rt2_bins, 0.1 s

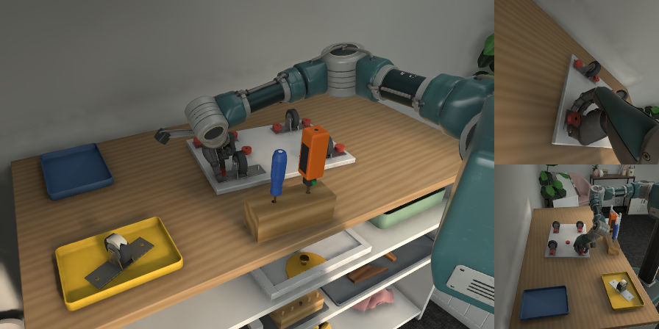R 610 -118 40, -16 -13 -98, 63 -77 0, 26, tips 16 28 124, 24 68 125, 5 69 125, -9 40 63, -21 39 56. Base. Camera 128 501 557, 46 -71 -54, -83 -55 3

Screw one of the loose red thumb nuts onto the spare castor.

0 128 128 128 129 128 171 184 128 128 128 128 128 128 128 128 128 128 128 128 128 128 128 128 128 128
